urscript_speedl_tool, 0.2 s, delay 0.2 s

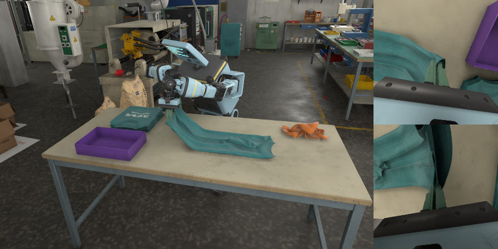R -66 614 1566, 17 97 -19, -95 21 23, 4. L -118 616 1382, -4 99 -10, -96 -1 27, 3. Base. Camera 788, -1 43 90, 100 3 0

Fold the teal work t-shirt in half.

speedl(in_tool([0.000, 0.000, 0.000, 0.00, 0.00, 0.00]), a=5) # right
rq_move(251) # right
speedl(in_tool([0.000, 0.000, 0.000, 0.00, 0.00, 0.00]), a=5) # left
rq_move(255) # left
set_base([-0.029, 0.066, 0.00])
